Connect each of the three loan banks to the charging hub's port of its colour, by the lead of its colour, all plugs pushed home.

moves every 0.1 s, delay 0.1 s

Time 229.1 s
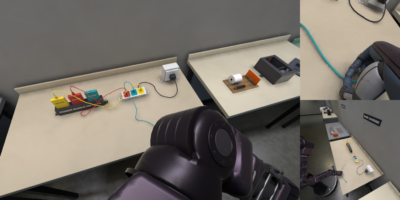C553 R526679328470595504511499599000t515529590i516540591m506538555r491536549l481535544e571602257 E439553

R498500500
hold
hold
hold
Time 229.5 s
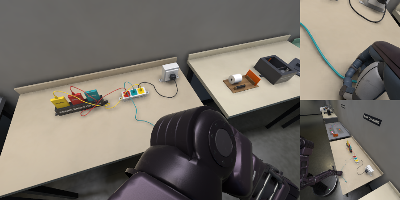C553 R526679329470595504511499599000t515529590i516540591m506538555r491536549l481535544e571602257 E439553

Rt500503498i501497497m500499501r500500501l501500501
Rt499499499i499506499m500500502r500498502l501498502
Rt499494501i498514501m499499505r500500503l501498503
Rt499492502i497517501m499499506r500499505l500500503
Rt500494501i498512501m500500505l500500503
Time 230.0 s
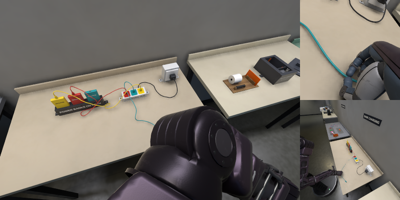C553 R526679329470595504511499599004t514526591i515549591m505537558r492535551l482533546e571602257 E439553

Rm500500502r500499503l500500503
Rt500499499m500500501
Rm500500501r500500501
hold
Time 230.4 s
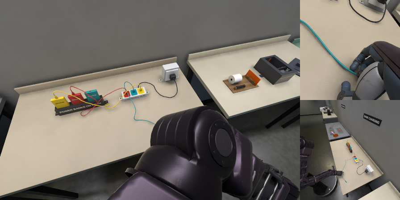C553 R526679329470595504511499599012t514522591i514557592m505536562r492534555l482533549e571602257 E439553

hold
R499499500
R499498500
R499495500
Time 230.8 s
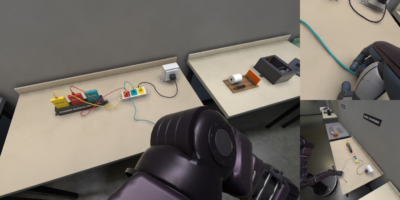C553 R526679329470595504511499599013t514522590i514558592m505537562r492534555l482533550e571602257 E439553

R500491500500502500500
R501486500500505500500
R503481500500508500500
R505479501500511500500
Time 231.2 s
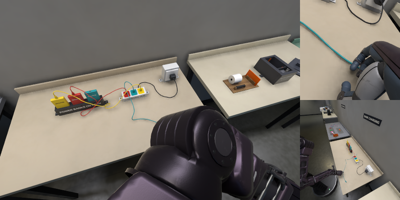C553 R526676329470595505514500599013t514522590i514558592m505537562r492534555l482533550e571601256 E439553

R507480501500514500500
R508484503500516500500
R509487504500518500500
R510488504500518499500
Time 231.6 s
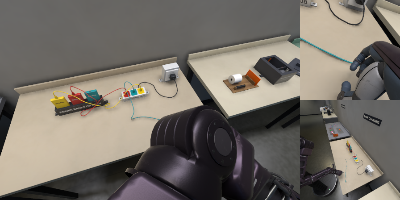C553 R530668330471595510532500595013t514522590i514558592m505537562r492534555l482533550e570601251 E439553

R510488503500518499500
R510489503500518499500e490508496
R510489504500519500500e495505502
R510489505500518500500e497504505
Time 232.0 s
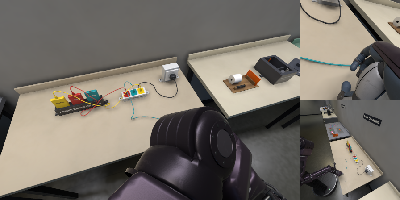C553 R534663332475595517555500583013t514522590i514558592m505537562r492534555l482533550e565605247 E439553

R509489505500517500500e494507504
R507491503500514499500e492508502
R505493502500510499500
R502496501500506499500
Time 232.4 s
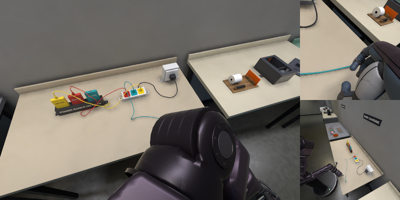C553 R539659333480595522574500568013t514522590i514558592m505537562r492534555l482533550e562608248 E439553

hold
hold
hold
hold
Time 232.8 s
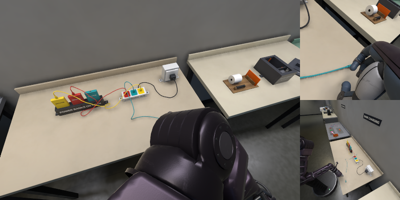C553 R540658334482596523577500564013t514522590i514558592m505537562r492534555l482533550e561609248 E439553

hold
hold
hold
hold
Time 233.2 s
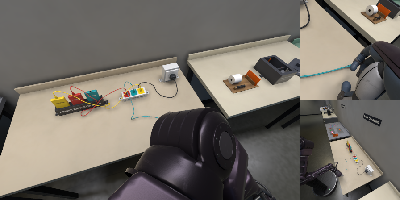C553 R540658334482596523577500564013t514522590i514558592m505537562r492534555l482533550e561609248 E439553

hold
hold
hold
hold
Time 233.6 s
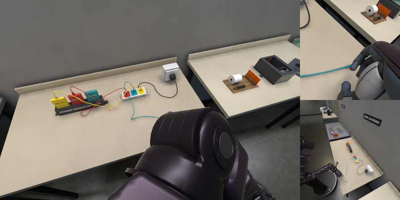C553 R540658334482596523577500564013t514522590i514558592m505537562r492534555l482533550e561609248 E439553

hold
hold
R499499500e509495505
Re512493507
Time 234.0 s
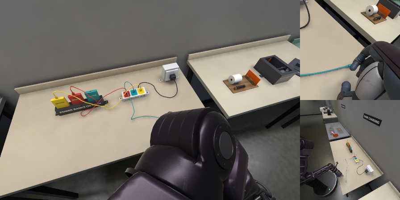C553 R540658334482596523577500564013t514522590i514558592m505537562r492534555l482533550e561609248 E439553

hold
hold
hold
B501500497
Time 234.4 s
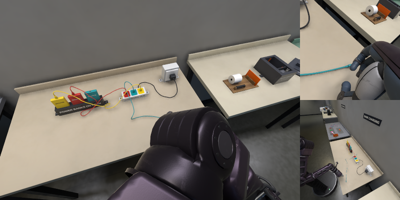C553 R540658334482596523577500564013t514522590i514558592m505537562r492534555l482533550e564607250 E439553

B502497488
B505494472
B508490455
B511487442
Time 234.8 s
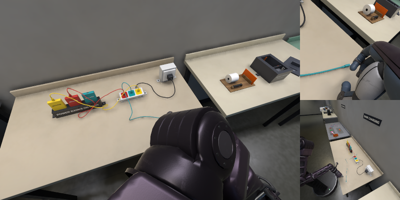C553 R540658334482596523577500564013t514522590i514558592m505537562r492534555l482533550e564607251 E439553

B512484434
B512483431
B512484430
B511485435
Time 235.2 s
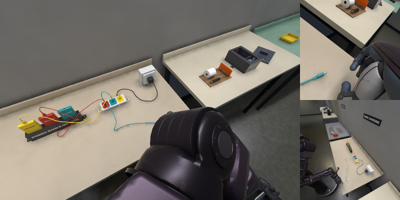C553 R540658334482596523577500564013t514522590i514558592m505537562r492534555l482533550e565607250 E439553

B510487445
B508490457
B505494473
B501498490
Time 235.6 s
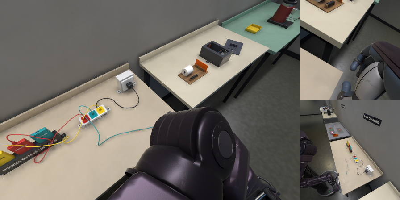C553 R540658334482596523577500564013t514522590i514558592m505537562r492534555l482533550e564607250 E439553

hold
hold
hold
hold
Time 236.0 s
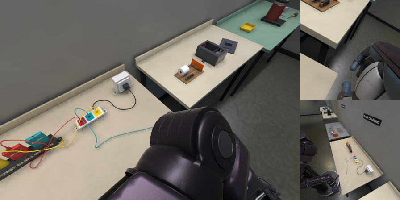C553 R540658334482596523577500564013t514522590i514558592m505537562r492534555l482533550e564607250 E439553

hold
hold
hold
E511500
E535500
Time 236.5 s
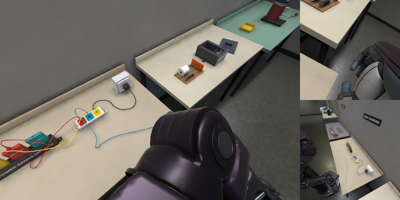C553 R540658334482596523577500564013t514522590i514558592m505537562r492534555l482533550e564607250 E439553

E564500
E583500
E581500
E557500
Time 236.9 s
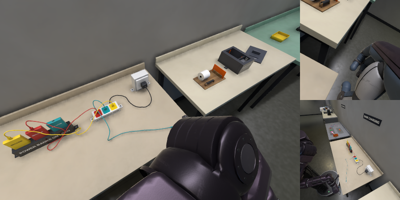C553 R560658323487596526588500547013t514522590i514558592m505537562r492534555l482533550e567607236 E451553

hold
hold
hold
hold
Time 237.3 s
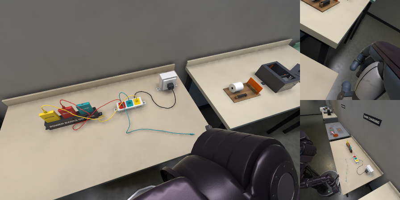C553 R577658310492596528596500529013t514522590i514558592m505537562r492534555l482533550e567607223 E462553

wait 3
R497500501500499500500
R494502502499497500500
R489504505497494500500
R483506508495491501500e501505509
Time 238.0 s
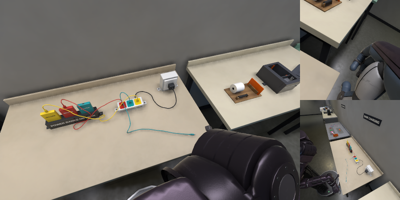C553 R576659310491596527595500531013t514522590i514558592m505537562r492534555l482533550e567607223 E462553

R476508510494487501500e500507512
R470510512493483501500e500508514
R465512513492479501500e501509518
R460512514491475501500e502509521
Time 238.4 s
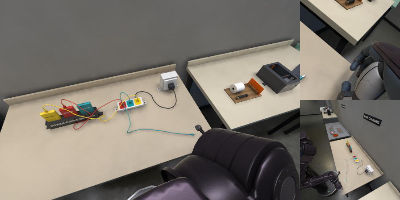C553 R564663314485598514585506553013t514522590i514558592m505537562r492534555l482533550e567611230 E462553

R455511515491471500500e502509524
R452510515491468499500e502509527
R449510514491464498500e501509531
R448508512491460497500e501509533
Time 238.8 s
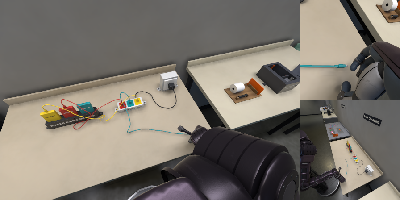C553 R545668320485599494554514583013t514522590i514558592m505537562r492534555l482533550e567615241 E462553

R448506510491456496500e501508536
R449504509492453494500e500506538
R452503507494450493500e500504541
R456502506496447491500e500501542
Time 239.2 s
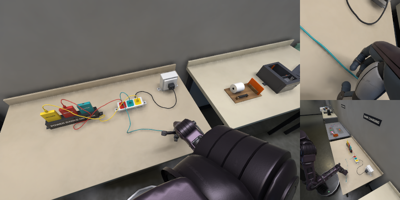C553 R525670323503598478494522597013t514522590i514558592m505537562r492534555l482533550e567618256 E462553

R461501505497445490500e499499544
R466500505498444488500e498496545
R473499505499443486500e499493546
R480499506499441485500e499489546
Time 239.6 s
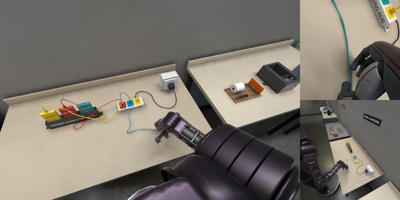C553 R512670325535593491431532564013t514522590i514558592m505537562r492534555l482533550e566616274 E462553

R488499507499441485500e500485544
R496500506498441484500e500482542
R503501504497440483500e501480539
R510502503494442482500e502478536
